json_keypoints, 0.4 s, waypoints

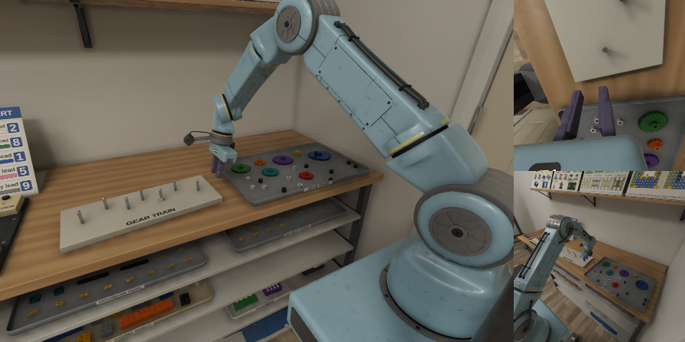R 631 184 88, -1 25 -97, 100 7 1, 24. Camera -67 413 455, 79 -42 -45, -47 -88 1
{"arm": {"points": [632.1, 153.5, 204.5, 609.6, 182.1, 88.1, 653.4, 185.0, 88.6]}}

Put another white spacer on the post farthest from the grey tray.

{"arm": {"points": [603.1, 27.6, 201.4, 597.2, 74.2, 88.8, 638.5, 59.3, 89.0]}}
